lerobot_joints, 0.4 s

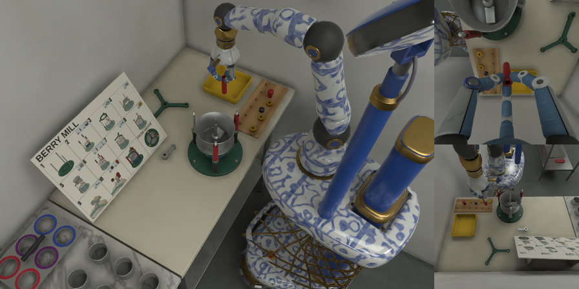R joints -43 11 -43 104 8 68 16, 460 35 244, 0 0 -100, 95 -31 1, 11, tips 0 -12 146, 13 7 146, -11 7 145. Torso joints 557. Base. Camera -158 788 1222, 38 -44 -82, -75 -66 1
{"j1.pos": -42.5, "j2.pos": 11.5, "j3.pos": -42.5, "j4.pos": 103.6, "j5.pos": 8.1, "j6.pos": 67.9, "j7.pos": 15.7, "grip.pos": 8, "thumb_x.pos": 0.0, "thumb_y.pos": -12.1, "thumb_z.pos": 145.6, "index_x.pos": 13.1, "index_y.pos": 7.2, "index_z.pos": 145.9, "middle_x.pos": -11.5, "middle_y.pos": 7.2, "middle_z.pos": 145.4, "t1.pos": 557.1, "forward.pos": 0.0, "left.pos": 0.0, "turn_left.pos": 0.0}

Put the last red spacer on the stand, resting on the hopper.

{"j1.pos": -51.6, "j2.pos": 14.6, "j3.pos": -41.5, "j4.pos": 93.2, "j5.pos": 10.1, "j6.pos": 76.0, "j7.pos": 43.0, "grip.pos": 0, "thumb_x.pos": 0.0, "thumb_y.pos": 1.7, "thumb_z.pos": 137.3, "index_x.pos": -6.5, "index_y.pos": -4.3, "index_z.pos": 133.7, "middle_x.pos": 6.0, "middle_y.pos": -1.4, "middle_z.pos": 135.3, "t1.pos": 557.1, "forward.pos": 0.0, "left.pos": 0.0, "turn_left.pos": 0.0}
